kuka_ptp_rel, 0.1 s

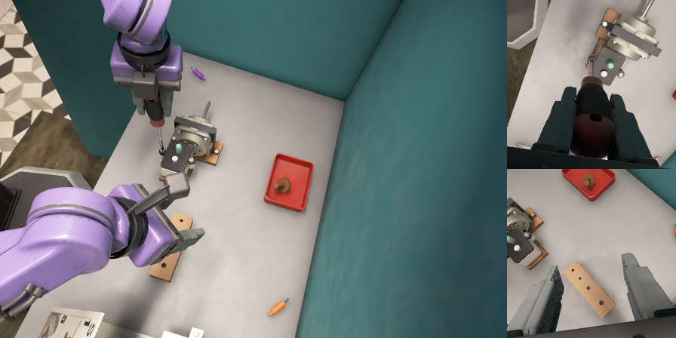R joints 105 61 85 101 81 72 -24, 591 -209 228, 42 41 -81, 70 -72 0, 60. L joints 125 6 63 74 -21 -98 0, 521 -16 232, 1 0 -100, 100 6 1, 32. Torso joints 748. Camera 640 -404 788, 9 46 -88, 99 6 13

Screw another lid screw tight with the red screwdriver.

L: PTP_REL {A1 -1.69, A2 0.75, A3 2.55, A4 0.07, A5 -1.45, A6 -1.98, A7 -7.80}
L: GRIP(0.9)
